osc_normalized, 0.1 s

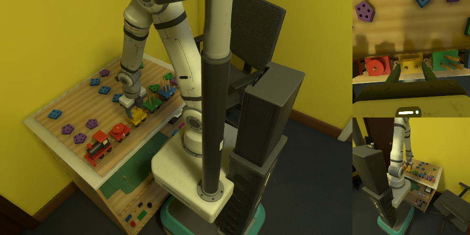R 394 45 852, 17 0 -99, -1 -100 0, 55. Base. Camera -268 459 1620, 47 -48 -74, -77 -63 -9

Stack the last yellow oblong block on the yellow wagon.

[0.000, 0.000, 0.000, 0.000, 0.000, 0.000, -0.24, 0.000, 0.000, 0.000]
